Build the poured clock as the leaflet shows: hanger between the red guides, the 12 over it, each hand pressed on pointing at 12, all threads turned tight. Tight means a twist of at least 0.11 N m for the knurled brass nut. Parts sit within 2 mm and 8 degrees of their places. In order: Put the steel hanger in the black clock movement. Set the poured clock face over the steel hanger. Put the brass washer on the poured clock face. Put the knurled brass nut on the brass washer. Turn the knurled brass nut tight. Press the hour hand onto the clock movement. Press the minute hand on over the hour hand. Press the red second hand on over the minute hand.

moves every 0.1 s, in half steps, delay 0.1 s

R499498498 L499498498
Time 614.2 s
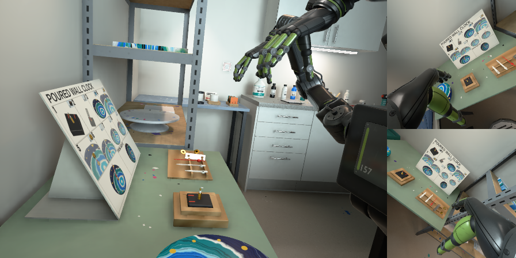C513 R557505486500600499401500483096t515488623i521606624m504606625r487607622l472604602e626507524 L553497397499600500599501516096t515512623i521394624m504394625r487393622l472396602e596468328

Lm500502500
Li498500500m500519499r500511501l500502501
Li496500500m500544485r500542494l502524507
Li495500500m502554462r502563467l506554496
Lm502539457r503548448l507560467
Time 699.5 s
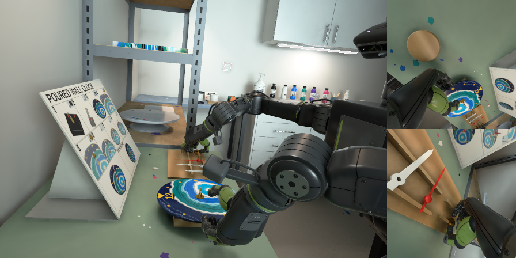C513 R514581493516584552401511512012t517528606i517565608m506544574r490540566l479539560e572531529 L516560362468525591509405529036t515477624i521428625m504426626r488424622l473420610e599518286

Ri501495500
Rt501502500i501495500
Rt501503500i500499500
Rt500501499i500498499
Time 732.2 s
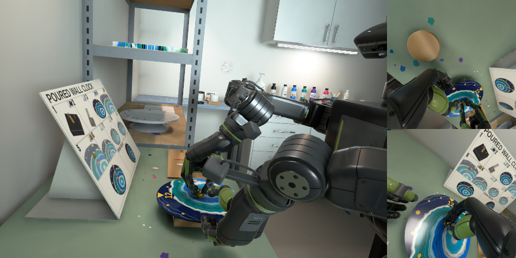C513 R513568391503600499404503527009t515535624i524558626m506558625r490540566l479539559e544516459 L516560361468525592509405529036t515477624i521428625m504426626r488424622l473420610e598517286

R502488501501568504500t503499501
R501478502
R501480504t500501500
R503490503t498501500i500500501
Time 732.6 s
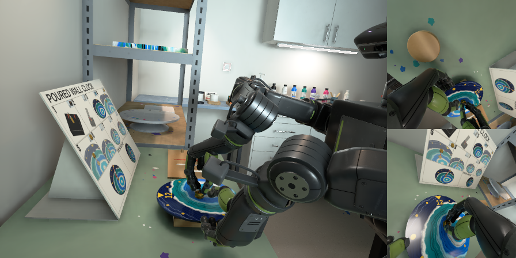C513 R513565391501600499422501563011t517533625i524558625m506559625r490540566l479539559e546514451 L515560361468524592509405529036t515477624i521428625m504426626r488424622l473420610e598517286

R502496501500500500500t498501500
Rt499501500
R502498501500494500500
R501498502500454500500
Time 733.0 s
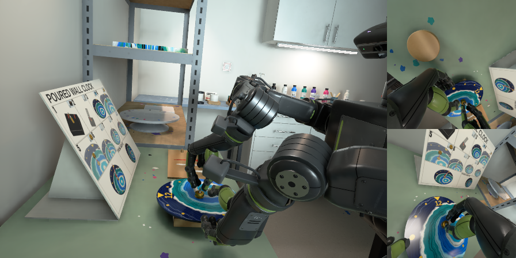C513 R513565391501600500422501563010t515535625i524558626m506559625r490540566l479539559e546514451 L515560361468524592509405529036t515477624i521428625m504426626r488424622l473420610e598517286

R501500504500412500500e491492580
R502500506500392500500
R501500504500388500500e495510602
R502500501498386499500
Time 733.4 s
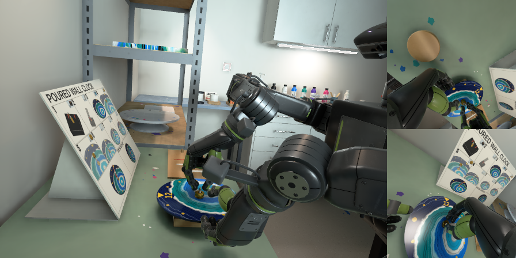C513 R513565391501600500400501504009t515535625i524558626m506559625r490540566l479539559e545514470 L516560362468525592509405529036t515477624i521428625m504426626r488424622l473420610e598517286

R502500501498388499500e503528587
R501502502498396501500e507518563
R502500501498404501500
R502498501498410499500
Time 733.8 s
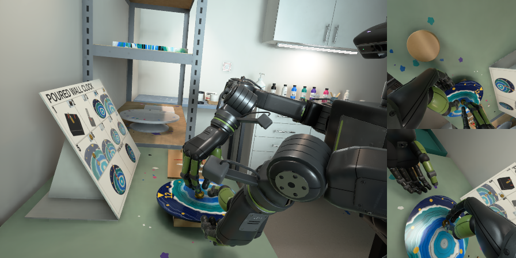C513 R513566391501600501427501432009t515535625i524558626m506559625r490540566l479539559e546518484 L515560361468525592509405529036t515477624i521428625m504426626r488424622l473420610e599518286

R501500502498412499500
R501500502498412499500
R500500500500408500500e488556460
R501500502500404500500
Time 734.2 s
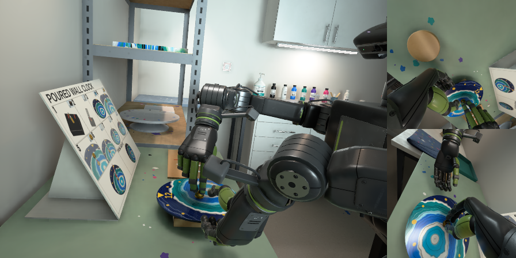C513 R513566391501600500483500401009t515535625i524558626m506559625r490540566l479539559e544529482 L515560361468525591509405529036t515477624i521428625m504426626r488424622l473420610e599517286

R502500501499398498500
R502500501498392501500
R502504501498416501500
R502510501500460500500
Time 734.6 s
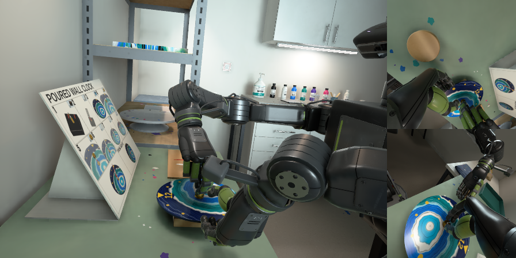C513 R513567391501600499554498416009t515535625i524558626m506559625r490540566l479539559e543532464 L515560361468525592509405529036t515477624i521428625m504426626r488424622l473420610e599517286

R501508504502518501500
R502508506502574501500t499500500
R502508506501600502500
R501506504500602500500
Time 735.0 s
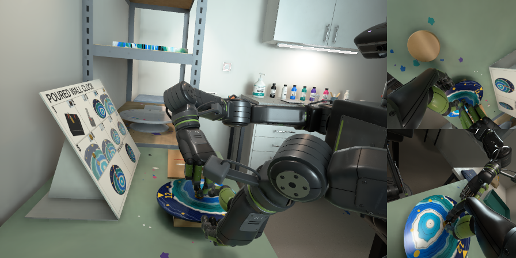C513 R513568391501600500532500405008t513536624i524558626m506559625r490540566l479539559e543534475 L516560361468525592509405529036t515477624i521428625m504426626r488424622l473420610e599517286

R502506501500598500500t502499500m500499500
R502506501500594500500e507470544
R502506501499590502500t503498500e506452527 Le500502500
R501506504499590502500t503498501
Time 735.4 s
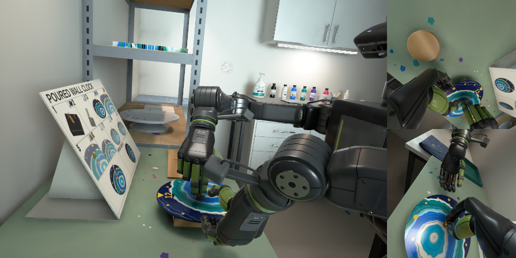C513 R513568391502600500464501407008t513536624i524558626m506559625r490540566l479539559e545527485 L516560361468524592509405529036t515477624i521428625m504426626r488424622l473420610e599517286

R503506503498590501500m500499500
R502504501500594500500i500500499
R502504501501602502500t503498501e495466441
R502504501501610502500
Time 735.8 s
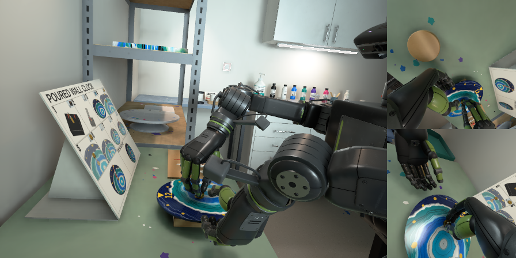C513 R513568391502600500414502450009t514535624i524559625m506559625r490540566l479539559e544520478 L516560361468524592509405529036t515477624i521428625m504426626r488424622l473420610e599518286

R502504501499614502500
R501502502501614504500i499499500e501490399
R501502502501614504500e510480395
R501498502501604504500t502502500e516478403
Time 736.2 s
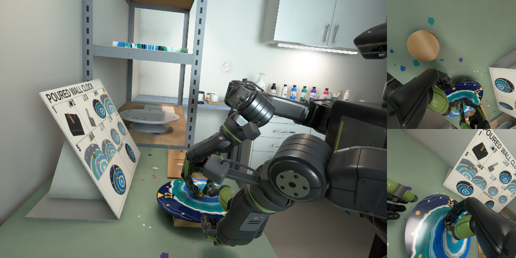C513 R513568391502600500404502529011t516533625i524559625m506558625r490540566l479539559e545516458 L516560361468524592509405529036t515477624i521428625m504426626r488424622l473420610e598517286

R501486502501564502500e517472438
R501476502501512502500t501503499
R501480504501452502500
R501492504500410500500t499501499i501500500
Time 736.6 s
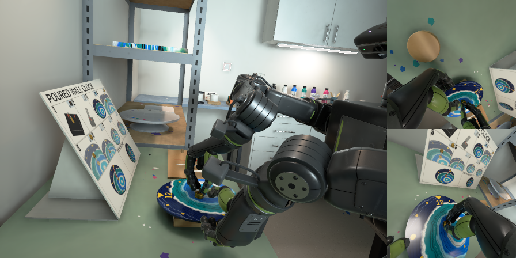C513 R513565391502600500418501557009t517535625i523558625m506558625r490540566l479539559e546512455 L515560361468524592509405529036t515477624i521428625m504426626r488424622l473420610e598518286

R501500504498392501500t498500500
R502502501498388501500
R502502501500386500500
R502500501499388498500
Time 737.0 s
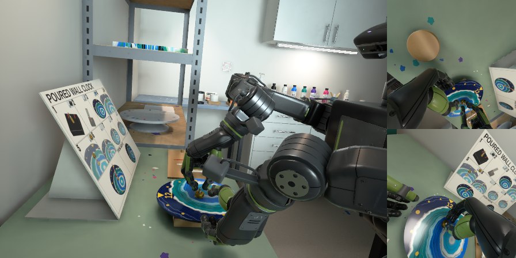C513 R513566391501600500402501482009t515535624i524558625m506558625r490540566l479539559e545515475 L515560362468525592509405529036t515477624i521428625m504426626r488424622l473420610e599518286

R502500501498396499500e504536568
R502500501498404499500
R502500501498410499500
R500500500498412499500
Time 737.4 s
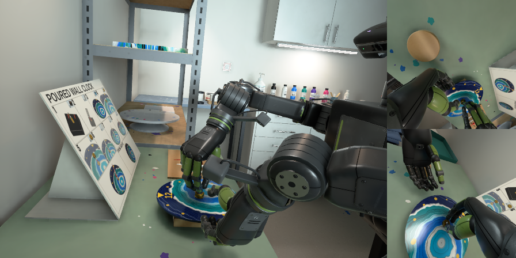C513 R513566391502600501441502419009t515535624i524558625m506558625r490540566l479539559e545523485 L515560361468525592509405529036t515477624i521428625m504426626r488424622l473420610e599517286

R500500500498412501500
R502500501498410501500e493528469 Le500500500
R503500503498406501500
R501498502498400501500
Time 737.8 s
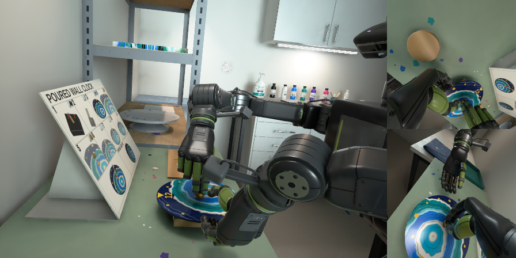C513 R513566391501600500502500400009t515535624i524558625m506558625r490540566l479539559e544529479 L515560361468525591509405529036t515477624i521428625m504426626r488424622l473420610e599517286

R501500502500394500500
R502500501500418500500
R504498501500460500500e502490453
hold
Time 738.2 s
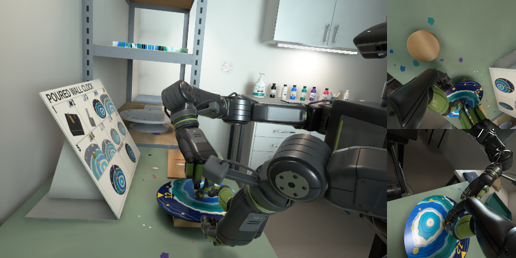C513 R513567391502600499561498421009t515535624i524558625m506558625r490540566l479539559e543530463 L515560361468524592509405529036t515477624i521428625m504426626r488424622l473420610e599518286

hold
R501498504500500500500
R501506502
R502512499500508500500
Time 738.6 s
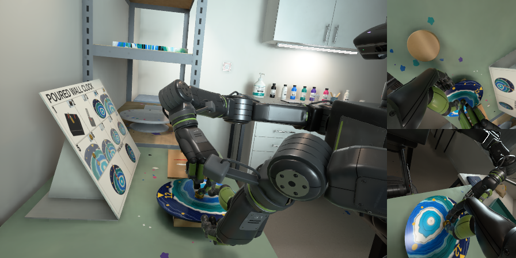C513 R513567391501600499562499422009t515535624i524558625m506558625r490540566l479539559e543530463 L516560362468525592509405529036t515477624i521428625m504426626r488424622l473420610e599518286

R501510502501546502500m500501500
R499508504502588501500
R499508504500602500500m500503502e509484598
R499508504500600500500e511464576
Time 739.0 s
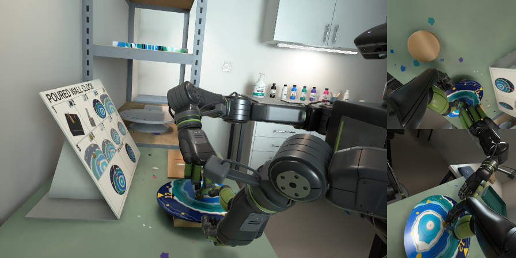C513 R513567391501600500525500403008t514535624i524558625m506557624r490540566l479539559e543529478 L516560361468524592509405529036t515477624i521428625m504426626r488424622l473420610e599518286

R501510504500594500500e513456557
R501510504500590500500e513450536
R502510506500586500500m500503503
R502510506500586500500t501500500m500504503e503472497
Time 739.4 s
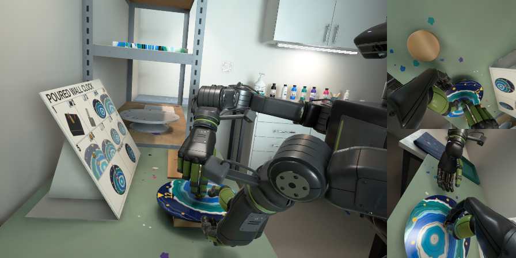C513 R513567391501600500459500409008t515535624i524558625m506557624r490540566l479539559e546519485 L516560361468524592509405529036t515477624i521428625m504426626r488424622l473420610e599518286

R502510506500586500500m500504503e498486480
R501510504500588500500m500504503e495486464
R501510504500600500500e494478439
R501508504502610499500t500499500e496474418
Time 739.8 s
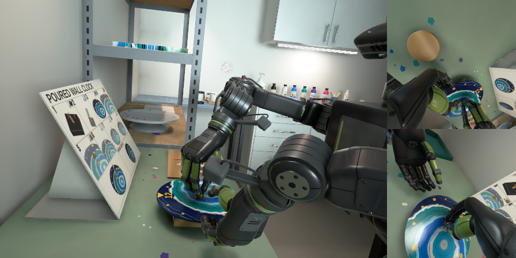C513 R513567391501600499413500451008t515535624i524558625m506557624r490540566l479539559e545514478 L516560361468524592509405529036t515477624i521428625m504426626r488424622l473420610e598517286

R501508504502614499500m500505503e497486403
R502508506500614500500m500506504e502494397
R502508506500614500500e507502393
R504502505502600499500m501507504
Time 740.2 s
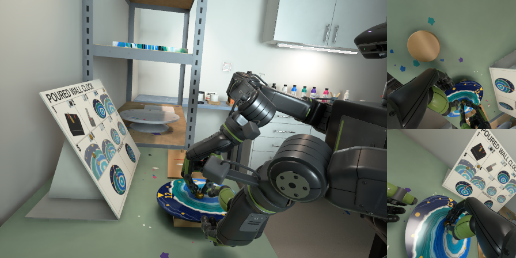C513 R513567391501600499405501531008t515534624i524558625m506557624r490540566l479539559e546511457 L516560361468524592509405529036t515477624i521428625m504426626r488424622l473420610e598517286

R505492503502558499500t500501500
R503484503500508500500
R502486506500450500500m500502500
R502492506500406500500m499497498
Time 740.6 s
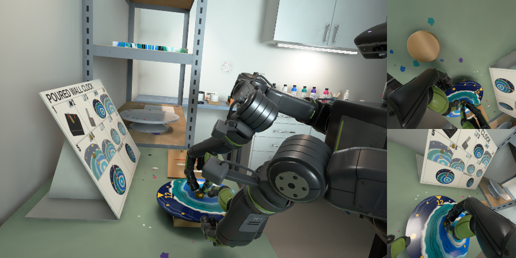C513 R513566391502600500417502556011t515535624i524558625m507563628r490540566l479539559e546511455 L515560361468524592509405529036t515477624i521428625m504426626r488424622l473420610e598517286

R503498503500390500500m499496497
R502500501500388500500
R502502499498386499500
R502502499498388499500
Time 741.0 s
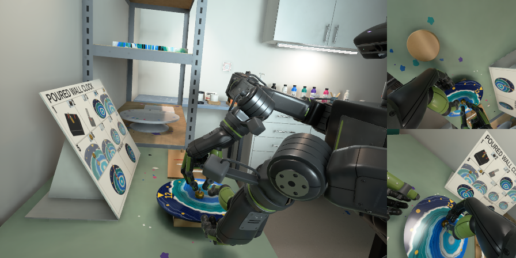C513 R513566391501600501402501479009t515535624i524558625m506559625r490540566l479539559e545515476 L516560362468525592509405529036t515477624i521428625m504426626r488424622l473420610e599517286

R502502501498398499500e504532561
R502500501498406499500
R502498501498410499500
R501500502498412499500
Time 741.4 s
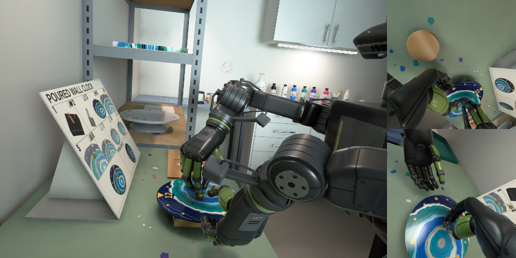C513 R513566391501600500442501419009t515535624i524558625m506559625r490540566l479539559e545522485 L516560361468525592509405529036t515477624i521428625m504426626r488424622l473420610e599518286

R501500502498412501500
R502500499498410501500e488556460
R502498501500406500500e489556436
R501500502500400500500
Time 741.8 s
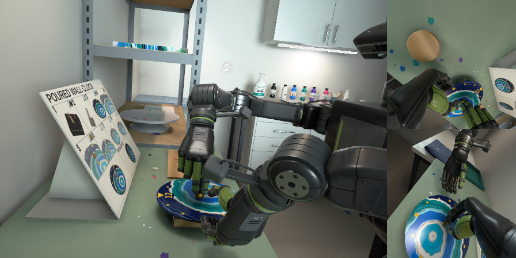C513 R513566391501600500503500400009t515535624i524558625m506559625r490540566l479539559e543533478 L515560361468525591509405529036t515477624i521428625m504426626r488424622l473420610e599518286

R501500502500394500500
R502504501498420501500
R504510501
R501510504502526501500
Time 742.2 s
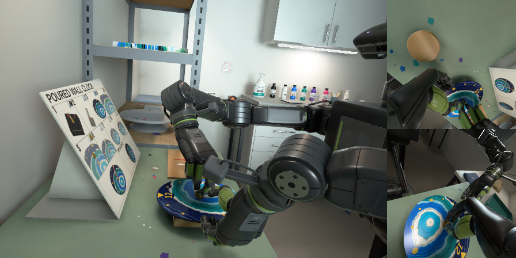C513 R513568390501600499561498421009t515535624i524558625m506559625r490540566l479539559e543534463 L515560361468524592509405529036t515477624i521428625m504426626r488424622l473420610e599518286

R500508506504578501500
R502508506502602499500
R503506503500604500500
R502506501498600501500t502497501
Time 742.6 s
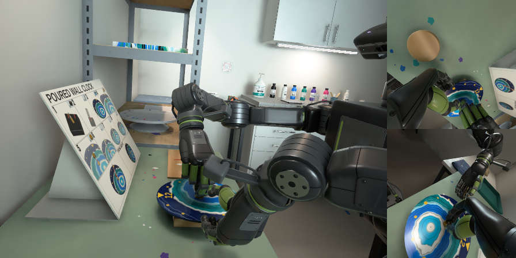C513 R513568391501600500512500401007t513537624i524559625m506559625r490540566l479539559e544536479 L516560362468525592509405529036t515477624i521428625m504426626r488424622l473420610e599518286

R502506501499594502500
R502506501501590502500t503496501e505456524
R502506501500590500500
R501506504498594501500i499500501
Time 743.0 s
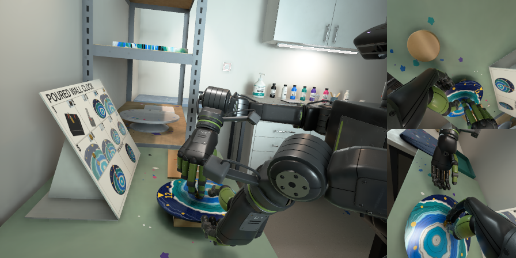C513 R513568391501600500447501415008t514536624i524559625m506559625r490540566l479539559e545528484 L516560361468524592509405529036t515477624i521428625m504426626r488424622l473420610e599518286

R503504503499600502500t503496502
R502504501501606502500
R502504501501612502500
R502504501501614502500t503497501e496482405
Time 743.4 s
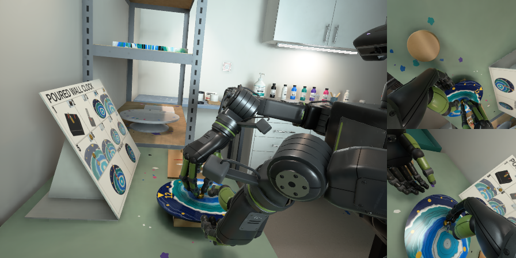C513 R513568391502600500404502473011t515534625i523559626m506559625r490540566l479539559e543523472 L515560361468524592509405529036t515477624i521428625m504426626r488424622l473420610e599518286

R502504501501614502500t503499500i500498499e504470396
R501502502501614504500e515454391
R501494502501594504500t501502499
R502478501501550504500t500504499m501499500e513480454
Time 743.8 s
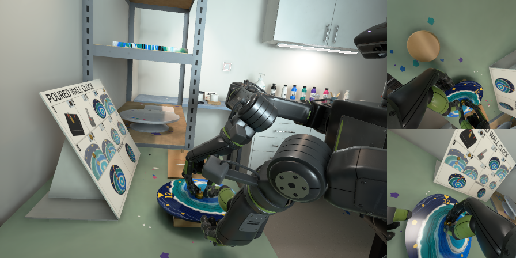C513 R513569391502600500415502553014t517530626i524559626m506560625r490540566l479539559e545517452 L515560361468525592509405529036t515477624i521428625m504426626r488424622l473420610e598517286

R503476503t500504499e507482483
R501482504t498503499i500501500m500499500
Ri500501500
hold
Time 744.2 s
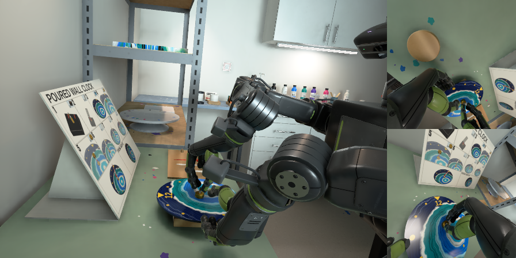C513 R513565391501600500423501563009t516535624i523558625m506559625r490540566l479539559e546514451 L516560362468525592509405529036t515477624i521428625m504426626r488424622l473420610e598517286

hold
hold
R501498504500454500500e498478540
R501500504499408498500e494474583
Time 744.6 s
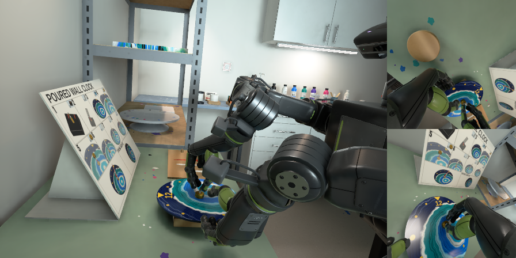C513 R513566391501600500420501560008t515535624i523559625m506558625r490540566l479539559e546512454 L515560361468524592509405529036t515477624i521428625m504426626r488424622l473420610e599517286

R502500506499388498500
R503502503499386498500
R502500501498386501500
R502500499498388501500
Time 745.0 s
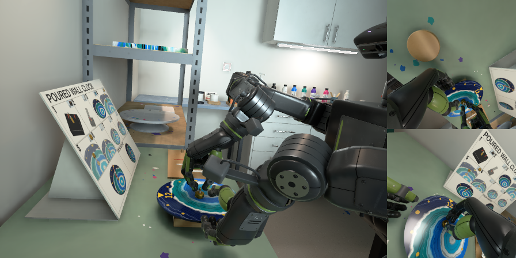C513 R513566391502600500401502484008t515535624i523559625m506558625r490540566l479539559e545514475 L516560362468525592509405529036t515477624i521428625m504426626r488424622l473420610e598517286

R502500501498396501500
R501498502498404499500
R501498502498408499500
R501500502498410499500
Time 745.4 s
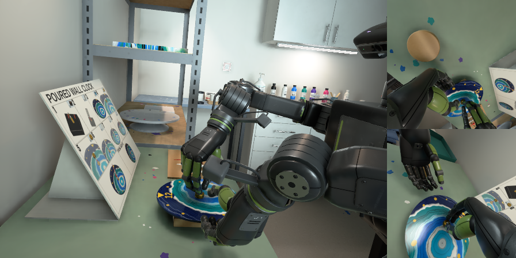C513 R513566391502600501439501421008t515535624i523559625m506558625r490540566l479539559e545522485 L515560361468525592509405529036t515477624i521428625m504426626r488424622l473420610e599517286

R501500502498412501500
R502498501498410501500
R502498501498406501500e488552441
R501500502500400500500
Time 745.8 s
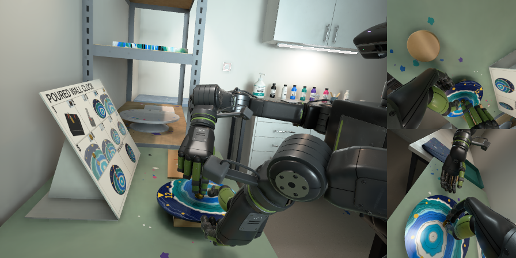C513 R513566391501600500500500400008t515535624i523559625m506558625r490540566l479539559e543532479 L515560361468525591509405529036t515477624i521428625m504426626r488424622l473420610e599518286

R501502502500394500500
R502502501500414500500
R504508501500456500500
R501508504501512502500
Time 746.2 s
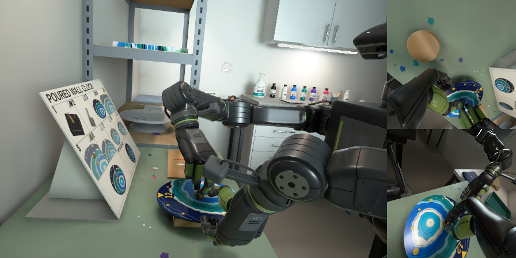C513 R513568391502600499561498421009t515535624i523559625m506558625r490540566l479539559e543533462 L515560361468524592509405529036t515477624i521428625m504426626r488424622l473420610e599518286

R500508506502568501500
R499508504502600501500t500500501e504504597
R501508504500604500500t501498501
R503508503498598501500
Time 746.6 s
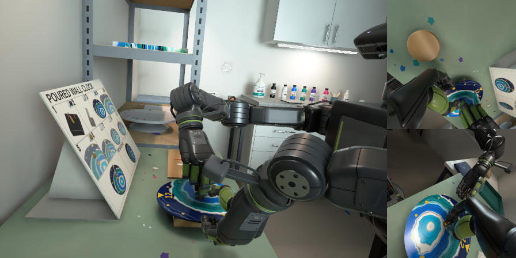C513 R513568391501600500516500401007t514537624i523559625m506559625r490540566l479539559e543533479 L516560362468525592509405529036t515477624i521428625m504426626r488424622l473420610e599517286

R503508503498592501500
R502508501500590500500t502496501
R502508501500590500500e504454507
R503508503498590501500t502496502
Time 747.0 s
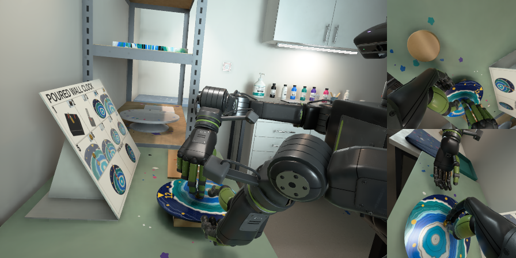C513 R513568391502600500451501413008t514536624i523559625m506559625r490540566l479539559e545526485 L516560361468525592509405529036t515477624i521428625m504426626r488424622l473420610e599518286

R503508503499594502500
R502508501501602502500t503495502
R502508501500610500500
R502508501501614502500e495480407
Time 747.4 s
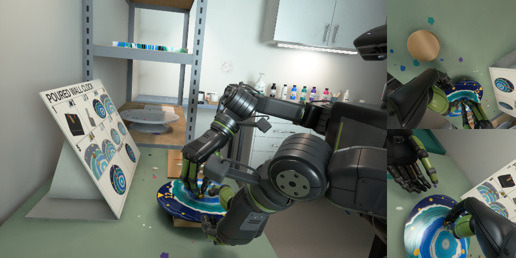C513 R513568391502600500406502466008t514537624i523559625m506558625r490540566l479539559e544520474 L516560361468524592509405529036t515477624i521428625m504426626r488424622l473420610e599518286

R502506501501614502500t503495501e500484396
R502506501501614502500t503495501e508484395
R502504501501606504500t503495501e517476399
R502492501501566504500
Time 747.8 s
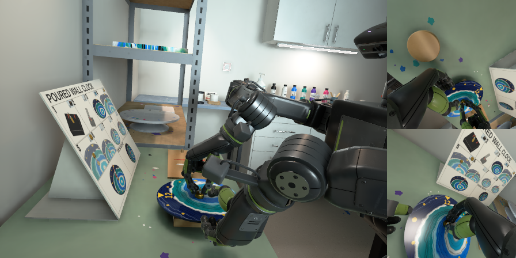C513 R513568391503600499411503546009t515535624i523559625m506558625r490540566l479539559e545515454 L516560361468525592509405529036t515477624i521428625m504426626r488424622l473420610e598518286

R502482501501518502500
R499482502501460502500t500499500e498482536
R501490504501414502500t498503499e492486578
R503498503498392501500t498504499e490504597
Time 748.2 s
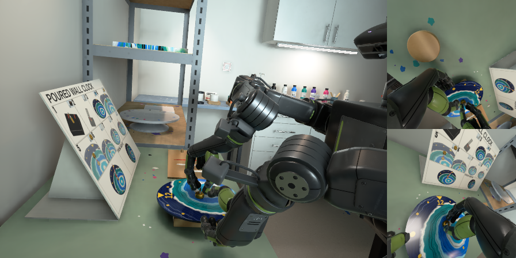C513 R513566391502600500410501544012t517532625i523559625m506558625r490540566l479539559e545512459 L515560361468524592509405529036t515477624i521428625m504426626r488424622l473420610e598517286

R502500501498386499500
R501502502500386500500
R502502501498388501500
R502500501498396499500
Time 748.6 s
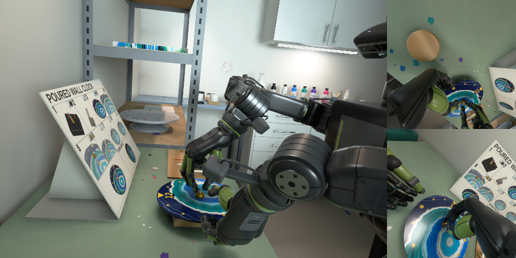C513 R513566391502600501407502463009t515535624i523559625m506558625r490540566l479539559e545518479 L515560361468525592509405529036t515477624i521428625m504426626r488424622l473420610e599517286

R502500501498404499500
R502500501498410501500
R501500502498412501500
R501500502498412499500
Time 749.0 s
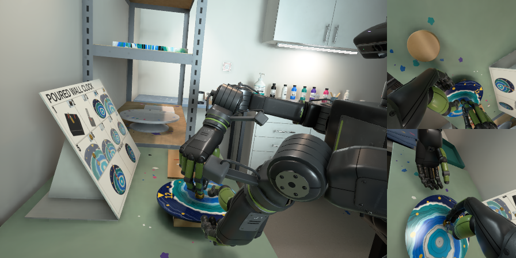C513 R513566391501600501453501412009t515535624i523559625m506558625r490540566l479539559e545526485 L515560361468525592509405529036t515477624i521428625m504426626r488424622l473420610e599517286

R502500499498410499500e493524469 Le498502501
R501500502498406501500
R501498502500400500500
R502500501500394500500
